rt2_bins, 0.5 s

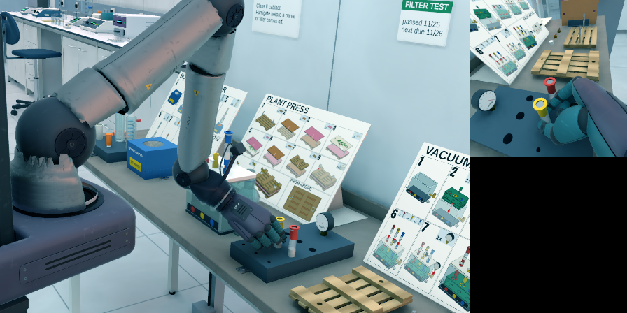R 518 -109 840, 69 -16 -71, -24 -97 0, 3, tips 15 33 124, 16 59 126, 6 44 74, -10 40 66, -21 39 59. Base. Camera -375 -707 1340, 74 61 -29, 65 -76 7

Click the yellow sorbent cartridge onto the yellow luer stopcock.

0 127 129 146 128 128 128 255 128 134 126 128 123 126 128 128 125 128 127 125 129 129 126 128 128 128
